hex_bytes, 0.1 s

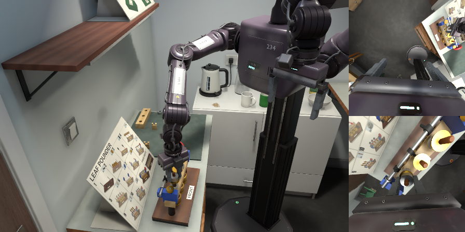R -30 760 792, 0 100 0, 85 0 53, 35. L 291 355 617, 0 100 0, -63 0 78, 110. Base. Camera 930, -2 52 85, 100 4 0

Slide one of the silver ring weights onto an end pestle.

800800800800800800937800800800800800800000800800800
